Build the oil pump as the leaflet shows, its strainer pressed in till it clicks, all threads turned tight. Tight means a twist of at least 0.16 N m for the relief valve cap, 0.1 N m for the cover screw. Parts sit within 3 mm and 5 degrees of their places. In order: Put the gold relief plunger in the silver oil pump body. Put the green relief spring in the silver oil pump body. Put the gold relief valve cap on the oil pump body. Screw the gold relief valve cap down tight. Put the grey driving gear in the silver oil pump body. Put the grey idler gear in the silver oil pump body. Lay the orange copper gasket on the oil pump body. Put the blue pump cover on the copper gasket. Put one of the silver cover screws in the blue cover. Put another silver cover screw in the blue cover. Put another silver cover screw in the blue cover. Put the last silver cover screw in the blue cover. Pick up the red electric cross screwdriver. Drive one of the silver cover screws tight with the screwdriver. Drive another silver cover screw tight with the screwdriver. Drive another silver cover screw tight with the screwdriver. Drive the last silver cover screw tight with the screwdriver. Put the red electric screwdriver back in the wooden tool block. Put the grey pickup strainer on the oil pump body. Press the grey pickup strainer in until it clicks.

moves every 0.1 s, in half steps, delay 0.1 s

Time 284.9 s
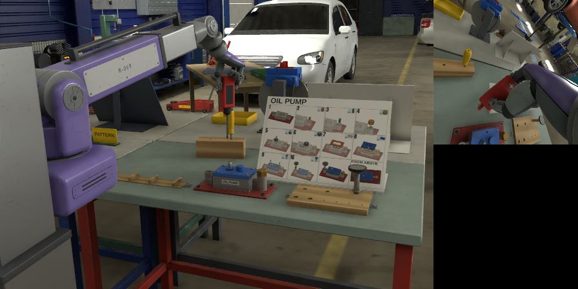C515 R509558661498600501577501564033t532520621i522571623m506566621r492529564l483531556e478512619

R483504592503456499500
R482506594503456499500
R484508595503456502500
R485510594503456502500t497538484
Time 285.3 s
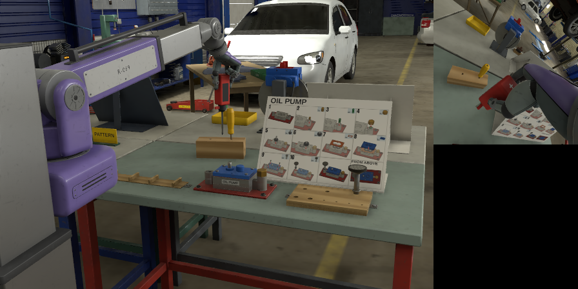C515 R506559678499600501556500583032t533520621i522570623m507565621r492529564l483531556e481512631

R485512594502456501500
R485512594503456499500
R484512595503456499500
R485514594504456501500
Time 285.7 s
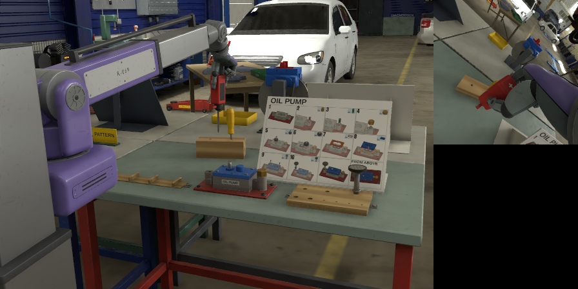C515 R503561697498600501530500595031t536521621i522570623m507564621r492529564l483531556e486514647

R483516592502458501500
R485520586502460501500i498479494m499487494
R487518561503470499500
R493510529
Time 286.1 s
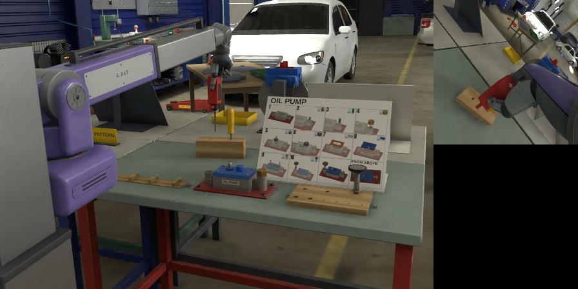C515 R500565714498600501503499600031t536521621i522570623m507564621r492529564l483531556e492517664

hold
hold
hold
hold
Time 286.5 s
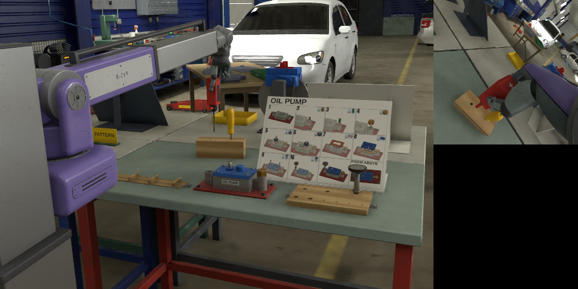C515 R499566718498600502496498600030t537522621i520570623m506563621r492529564l483531556e492519667

R493502500502496501500
R492504502
Rt492536486
hold
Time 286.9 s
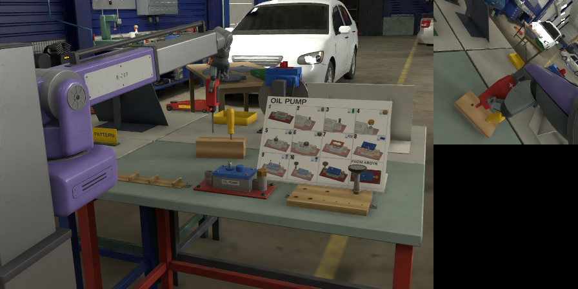C515 R498568719498600503494497600030t537522621i520570623m506563621r492529564l483531556e492520667

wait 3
R499494497
hold
Rt491536486i501480495
hold
hold
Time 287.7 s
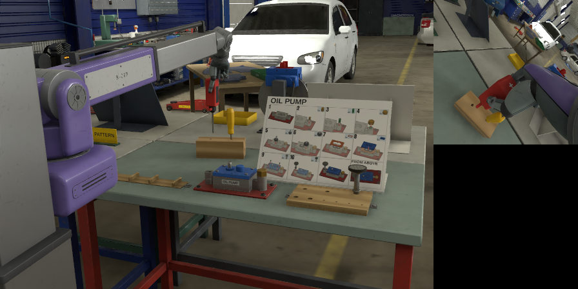C515 R498567719498600503494497600030t537522621i520570623m506563621r492529564l483531556e492520668

R494502501
R487508505500498500500
R483512508
R483510508
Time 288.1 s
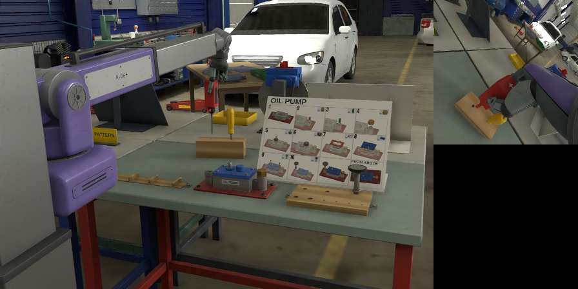C515 R496569720498600503494497600030t537522621i520570623m506564621r492529564l483531556e491521668

R491506503
R496500499
R499496497
hold
hold
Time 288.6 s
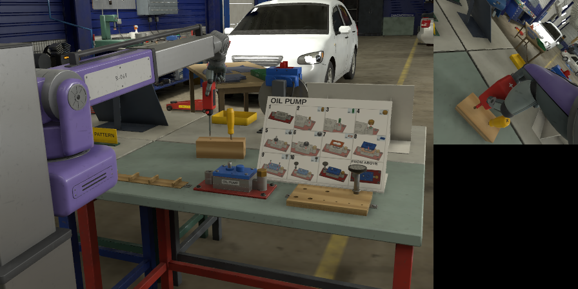C515 R494571721498600503493497600030t537522621i520570623m506564621r492529564l483531556e489523669

R499500497501504498500t490537485i500479494
R499504497501508498500
R498506496
R499504497
R499508497
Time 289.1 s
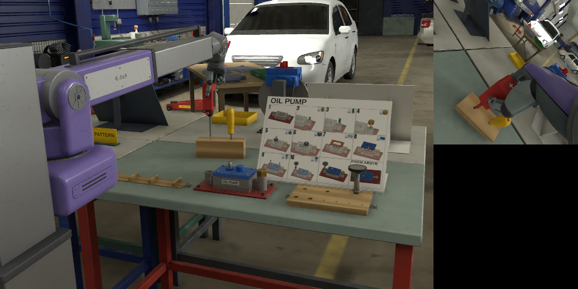C515 R494572720499600503497497600031t536522621i520570623m506564621r492529564l483531556e488524669

R499512497
R499510497
hold
hold
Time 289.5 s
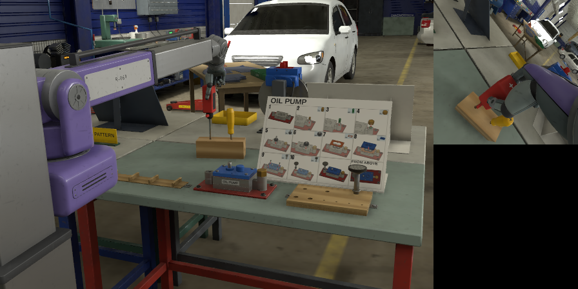C515 R494574720499600503497497600031t535522621i520570623m506564621r492529564l483531556e488526668

hold
R501514498
R501534498
R501550498
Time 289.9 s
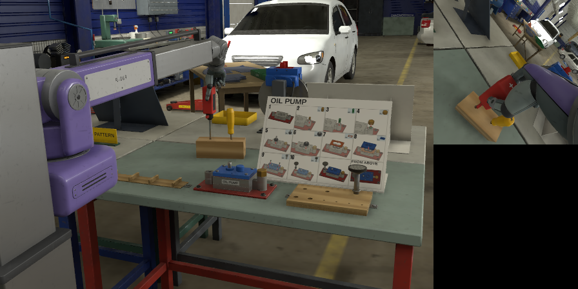C515 R494576720499600503497497600030t536522621i520570623m506564621r492529564l483531556e488527669

R501564498
R500578500t486537486i501479495
R502574504
R499522497
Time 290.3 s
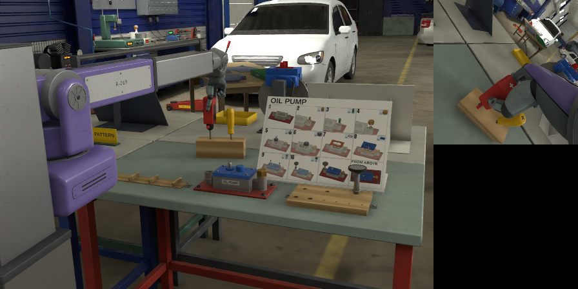C515 R494587721498600503497497600032t532521621i522571623m506566622r492529564l483531556e488536669

R501502496t493538484m499483492
hold
Rt498538483m499481491
Rt499538483
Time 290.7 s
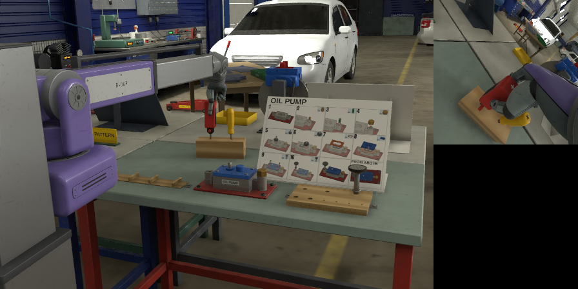C515 R494589720498600503497497600034t527520622i523571623m506568622r492529564l483531556e488539669

R501496498t499521494i499489498m499490496
Rt498500500i500501500m500501500l499500500
R502496497l500500501
Rt498500500i500501500m500502500l501500500
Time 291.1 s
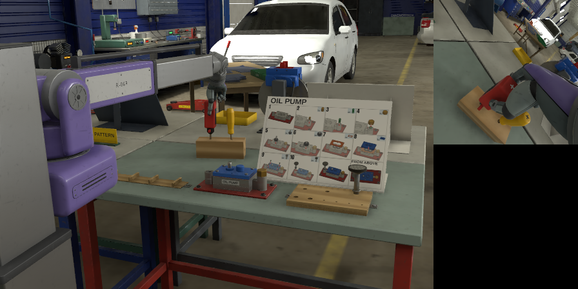C515 R495589720498600503497497600037t529518622i523572623m506569622r492529564l483531556e488539669

R502496497t499500500i500501500l501500500
R504498498t499500500i500501500m500501500
R504498498t499496500i500505500m500504500r500500501l500500501
R504498498t492495500i500507500m500508501r499501505l500500505
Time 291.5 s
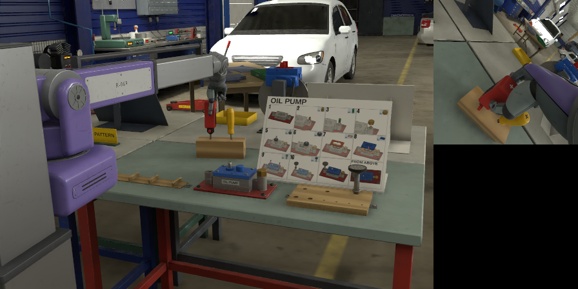C515 R495589720498600503497497600040t528517622i523574623m506571622r492529564l483531556e489539669

R502498497t489493500i500509500m500511501r499500506l500499507
Rt491493500i501509500m500512501r500499507l500501507
Rt494494500i501508500m500511500r500502508l500501505
Rr500502506
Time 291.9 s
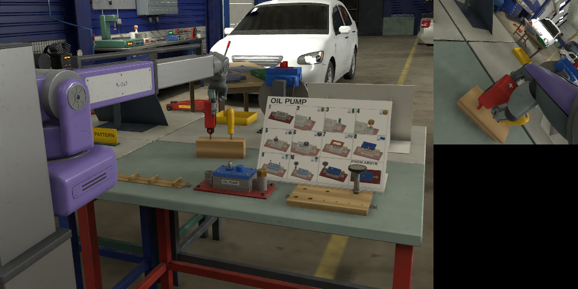C515 R495589720498600503497497600059t518510622i524585623m507583623r492529571l482531563e489539668

Rr499502505l500501506
R499492497m500501500l500501506
R499466497
R499436497
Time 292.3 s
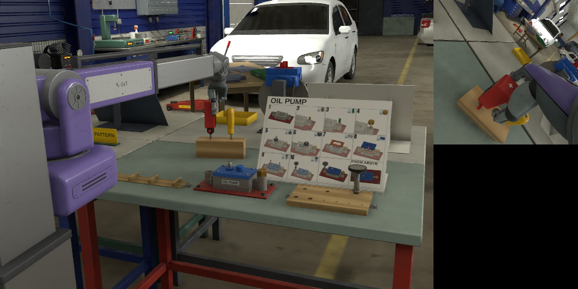C515 R495589720498600503497497600066t515507622i524588623m507588623r491531578l482532569e489539668

R499414497
R499418497
R500444500
R500474500
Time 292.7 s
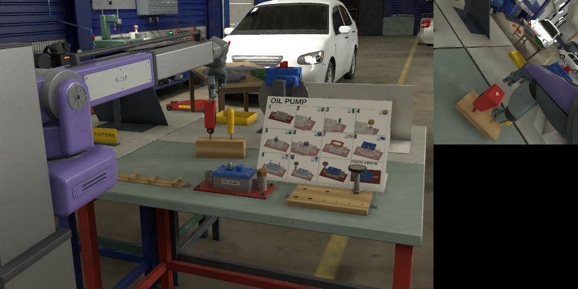C515 R495574720499600503497497600066t515507622i524588623m507588623r491531578l482532570e489528668

hold
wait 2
Rt500498500i499502499m499495499
Rt499493500i496507498m498481496
Rt500487501i494512497m498463484
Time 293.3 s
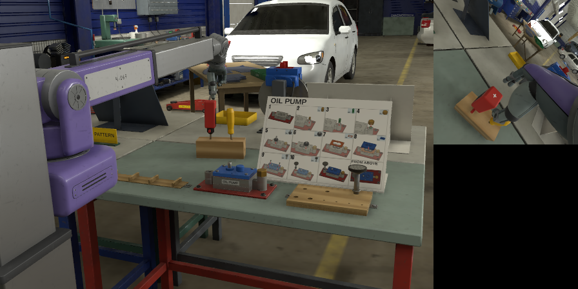C515 R495573720498600503497497600066t515507622i524588623m506587623r491531578l482532570e489525668

Rt500486500i494513496m500457470
Rt500489500i495509497m502468470
Rt500495499
Rm501495490
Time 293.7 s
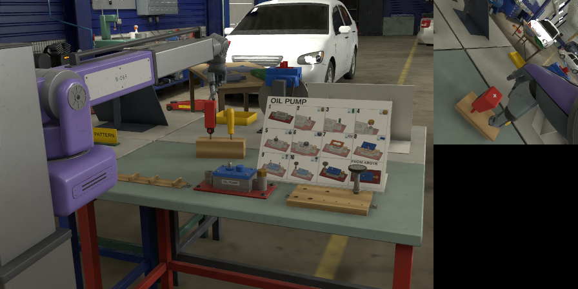C515 R495573720498600503497497600065t515492623i517602619m505542597r491531578l482532570e489525668

Rm500498496
R503498492501500498500t500501500i500499501
R521500466505504493500t500505500i500495501
R542502434506506487500t500508500i500492502
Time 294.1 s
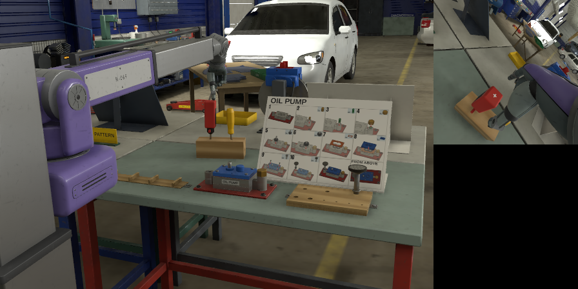C515 R495573720499600503497497600064t515491622i516603619m506537587r491531578l482532570e489525668

R559504410510508482500t500510500i500491502
R567506398511510481500t500511500
R568508394512510479500t500505500
R568508394510510478500t500504500i500497501
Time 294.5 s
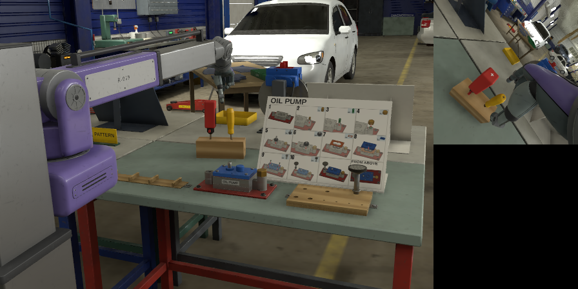C515 R505574706509599509501491600049t515501622i516594621m506536587r491531578l482532570e491527652

R568508396510510478500t500503500i500496501
R568508396509510480500t500502500
R569510399508510481500
R570512400505510482500
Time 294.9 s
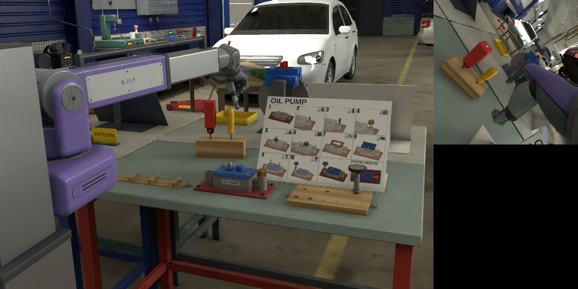C515 R519576687523596515506483598042t515506622i516590622m506536587r491531578l482532570e494532631

R572514401504510483500
R573514400501512484500
R575516401500512486500
R575518404499510487500
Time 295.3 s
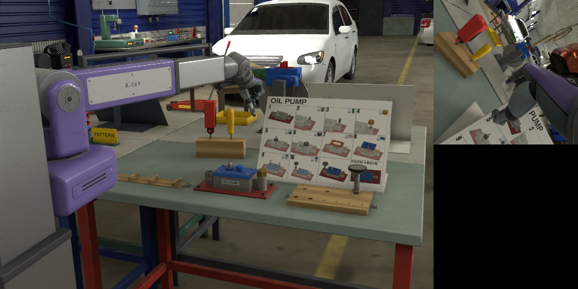C515 R533578668534593516510479597042t515506622i516589622m506536587r491531578l482532570e499536614

R579520406498510489500
R577520408495510489500
R578522410494512491500
R580524411491512492500
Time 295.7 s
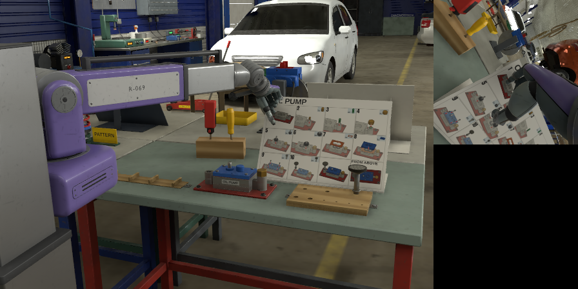C515 R548582650542590513515479597042t515506622i516589622m506536587r491531578l482532570e507540600

R582524411489512495500
R581524413488512497500
R583526414488512497500
R582526415488512497500
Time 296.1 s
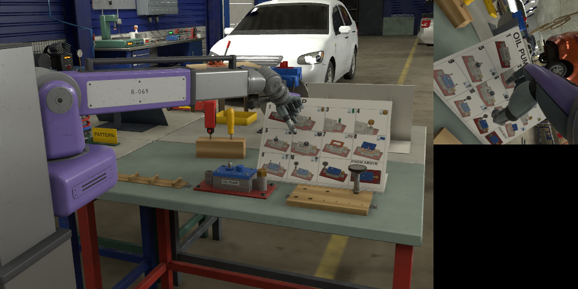C515 R564587634546589504522484596042t515506622i516589622m506536587r491531578l482532570e517544589

R583526414488510497500
R582526415488512497500
R583526414488512497500
R582526415488512497500
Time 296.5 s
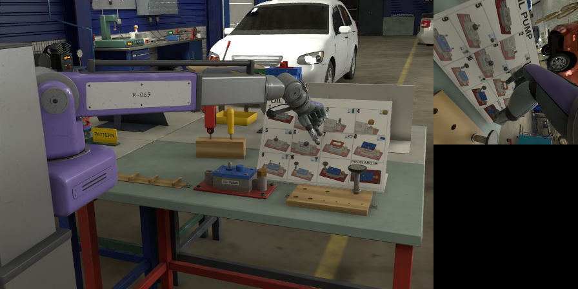C515 R579592617547588495528491596042t515506622i516589622m506536587r491531578l482532570e529547580

R581526417489510495500
R577530419489510495500
R566536431491510496500
R549540446492508497500
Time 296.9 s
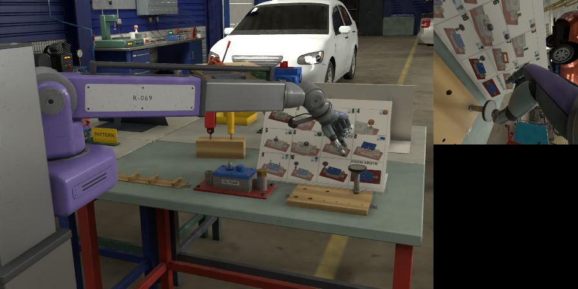C515 R595598601549586485535497594042t515506622i516589622m506536587r491531578l482532570e541551571

R527530470
R509516487
hold
R497500501
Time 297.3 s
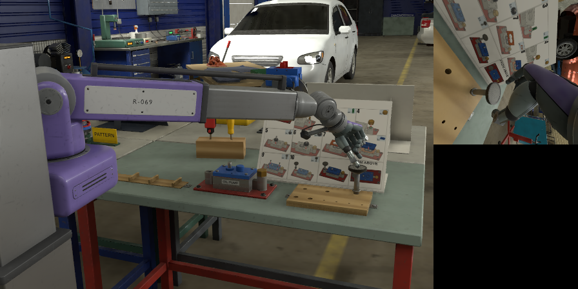C515 R602604594549585480538500593042t515506622i516589622m506536587r491531578l482532570e547556568

hold
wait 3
R497498501
R496498502
hold
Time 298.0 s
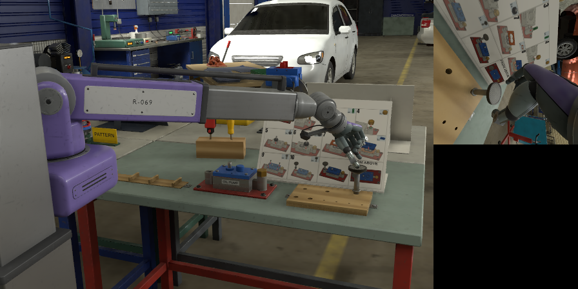C515 R602604594549585480538500593042t515506622i516589622m506536587r491531578l482532570e547556568

hold
hold
R499512497499500502500
R499526497
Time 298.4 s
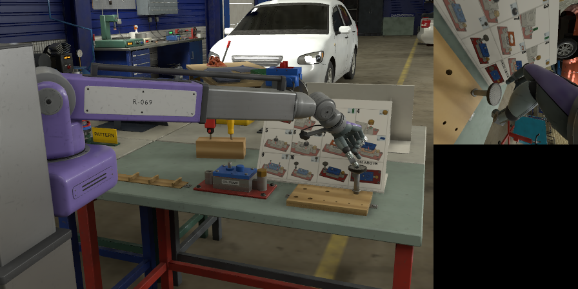C515 R602604594549585480538500593042t515506622i516589622m506536587r491531578l482532570e546556568

R499532497
R498524499
R498514499
hold
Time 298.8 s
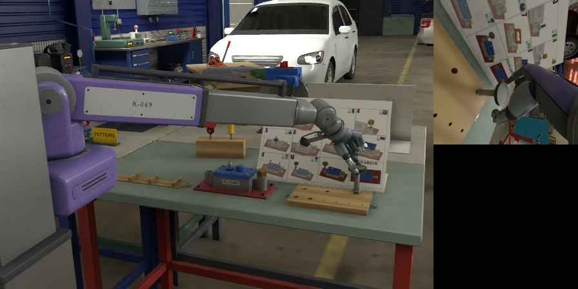C515 R602610594549585480538500593042t515506622i516589622m506536587r491531578l482532570e547560568

hold
hold
Rt499499500i499490501
Rt499502500i499487501
Rt500503500
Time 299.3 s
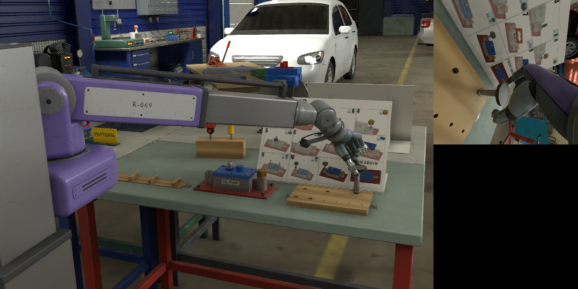C515 R602610594549585480538500593040t515506622i515585623m506536587r491531578l482532570e547561568

hold
Rt500503500i500497500
Rt500502500i500495500
Rt500503500i500493500
Rt500504500
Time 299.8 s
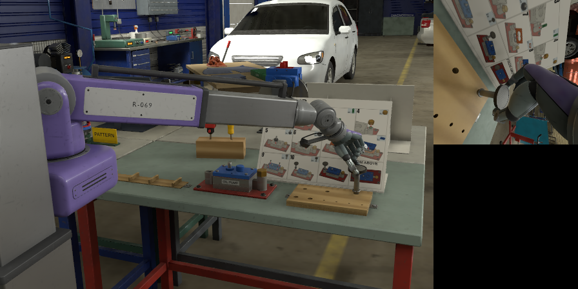C515 R602610594549585480538500593032t515509622i515576623m506536587r491531578l482532570e547561568

Rt501512498i502487498m500499497r500499497l500500498
Rt502520497i503479496m501498496r501499496l501499496
Rt501521496i503477495m501498496
Rt501523495i503473494m500498496r500499496l502500496
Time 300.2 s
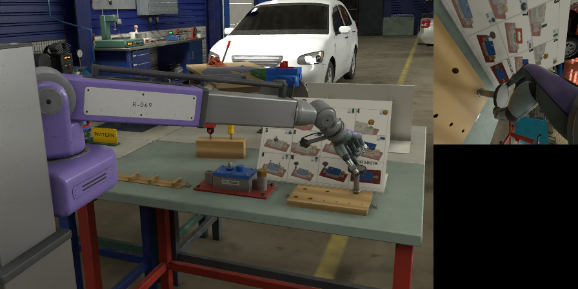C515 R602610594549585480538500593028t515512622i515575623m506536585r491530577l482532568e547561568

Ri503474495m500498496r500499496l502500496
Rm500498496r500499496
Rm500499496r500499496l501499496
Rm500499496r500499496l500499496
R497488501m500499496r500499496
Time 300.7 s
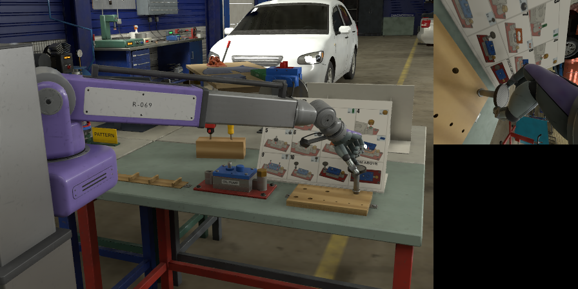C515 R602610594549585480538500593026t515513622i515575623m507533579r492529571l484531562e547561568

R492474502500498500500m500499496r500499496l500500498
R472462510500492500500m500499496r500500496
R441462523500480500500
R414466534498472499500m500500497r500500497l500501499
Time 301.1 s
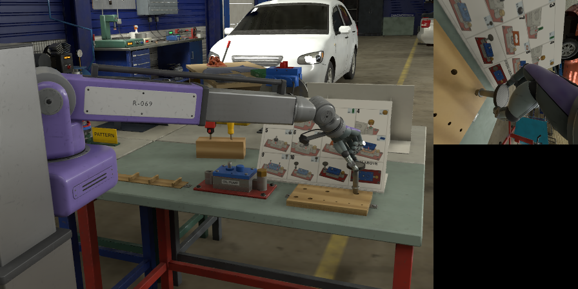C515 R600607595549585481536500593026t515513622i515575623m507532574r492528567l484530558e545558568

R399472542497466501500
R392474545497464501500
R389476546497462501500m500501498r500501498
R389476546498462499500
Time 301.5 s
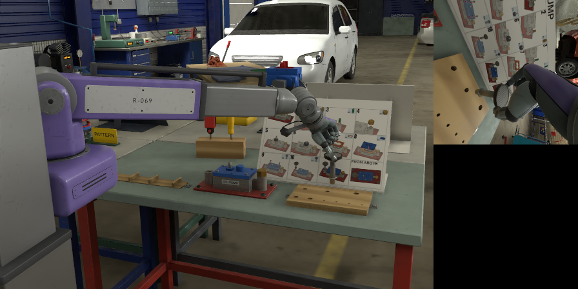C515 R583601602552585490517502599026t515513622i515575623m507532571r492528565l483531556e532553569

R389478546498462499500
R389478546500462500500
R391478547501462503500
R391478547502462501500
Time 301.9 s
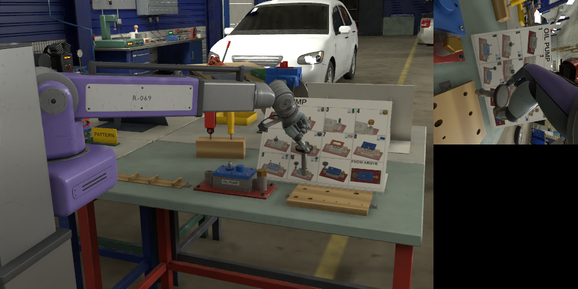C515 R562597611554584502492503600026t515513622i515575623m507533570r492529565l483531556e518549571

R390480548503462502500
R390482548503462502500
R390484548505462503500
R389486546505462503500
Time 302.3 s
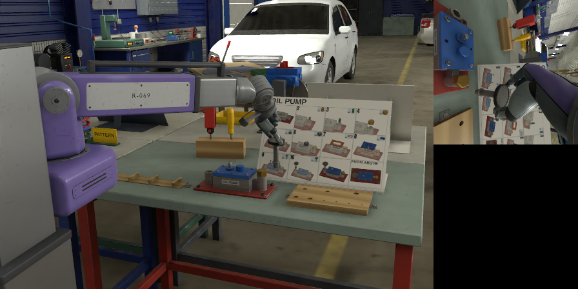C515 R542594621552584515469502595026t515513622i515575623m507533570r492529565l483531556e506546574

R390488541505462503500
R386492536503462502500
R384498528502462501500
R383506519500462500500
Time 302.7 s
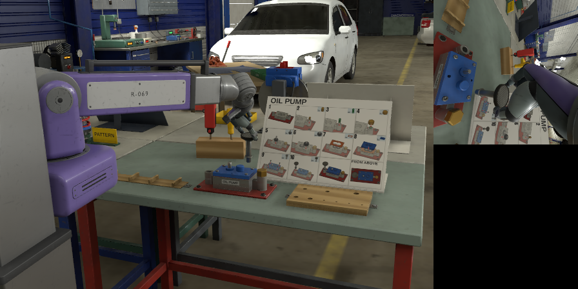C515 R520591629545584529447499585026t515513622i515575623m507533570r492529565l483531556e495545578

R381512511497462501500
R392522506496466499500
R411532502496474499500
R443532502497482501500
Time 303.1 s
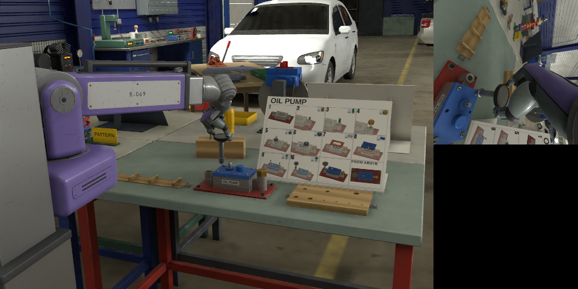C515 R498593632538584538429501570026t515513622i515575623m507533570r492529565l483531556e483546579

R473520501
R491510499
hold
hold
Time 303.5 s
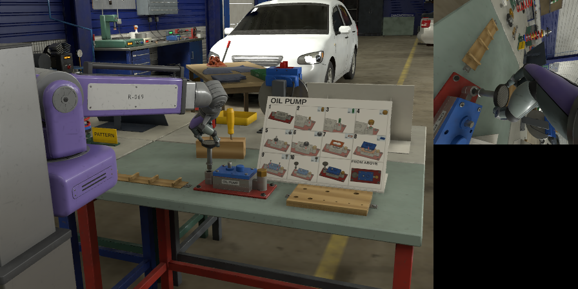C515 R491598633535585540423501564026t515513622i515575623m507533570r492529565l483531556e479550580

R500498500
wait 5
R501500498
hold
hold
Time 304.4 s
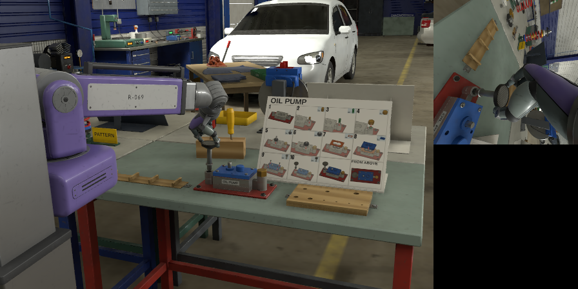C515 R491598633535585540423501564026t515513622i515575623m507533570r492529565l483531556e479550580

R501498498
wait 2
R496500502497500498500
R493502503493500495500
R492502504493500493500
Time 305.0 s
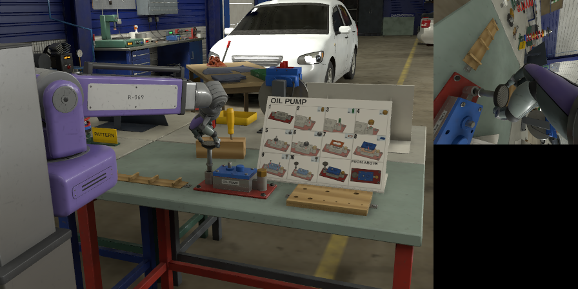C515 R491599633535585539423503564026t515513622i515575623m507533570r492529565l483531556e479550580

R493502503493500493500
R495508504
R497516501
R501522498
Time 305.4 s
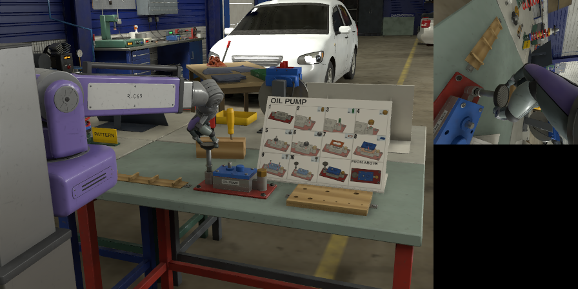C515 R490600634539585536423508564026t515513622i515575623m507533570r492529565l483531556e476549583

R499520497
R501512498
hold
hold
